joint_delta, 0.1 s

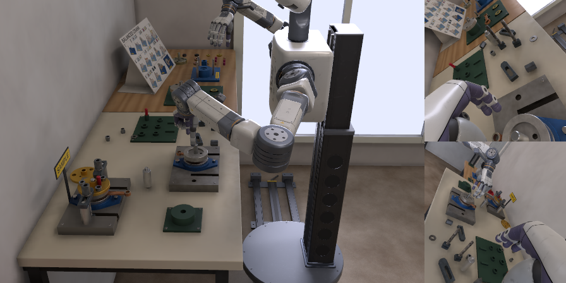R joints 129 105 -95 123 139 -81 -40, 315 -324 281, 10 29 -95, 33 89 30, 96, tips 15 -12 123, 21 106 124, 4 106 125, -13 107 122, -28 104 102. L joints 66 75 -58 122 111 -69 -37, 409 230 133, 0 -1 -100, -17 99 -1, 61, tips 15 -7 124, 24 -81 125, 6 -86 125, -10 -40 66, -21 -39 60. Torso joints 644. Camera 279 1551 842, 4 -88 -48, -100 -4 -1

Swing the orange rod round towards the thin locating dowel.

Rt500500500 L514436502436522430416485t500490500i500505500m500506500r500500500l501500499
